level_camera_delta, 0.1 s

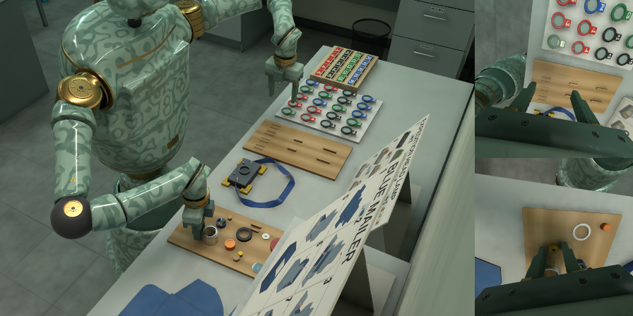R -120 1023 818, 0 100 0, 17 0 99, 30. L 131 897 1263, 0 100 0, 86 0 -50, 68. Base. Camera 1049, -1 68 73, 100 2 0

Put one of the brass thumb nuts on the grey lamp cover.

R500499500500500500493 L500500500 B500500500
